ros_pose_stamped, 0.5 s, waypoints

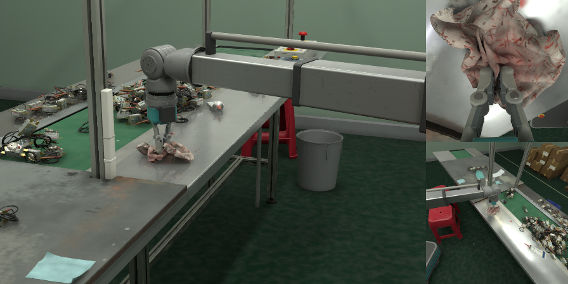R 507 -787 778, 0 0 -100, -100 0 0, 4. Camera 979 443 1217, -42 -86 -31, -90 44 1
pose: {position: {x: 0.5066, y: -0.7874, z: 0.7780}, orientation: {x: -0.707, y: 0.707, z: 0.002, w: 0.001}}
gripper: {position: 0.0039}

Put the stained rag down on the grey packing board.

pose: {position: {x: 0.5067, y: -0.7877, z: 0.8499}, orientation: {x: -0.707, y: 0.707, z: 0.002, w: 0.000}}
gripper: {position: 0.0055}
